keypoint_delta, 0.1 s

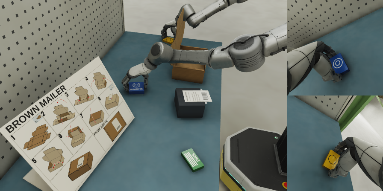R 172 673 1427, 1 100 1, -76 0 65, 67, tips 12 7 134, 25 90 136, 6 91 135, -11 91 131. L -37 668 889, -1 100 8, 100 1 5, 69, tips 12 -8 134, 25 -93 135, 7 -94 135, -11 -94 131. Base. Camera 1540, 0 63 77, 100 0 0

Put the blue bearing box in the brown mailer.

R500500500487500511513500489t501522498i499486499m500492499r500497500 L500500500485500499514501501t501478498i499513500m500505499r500502500 B500500500
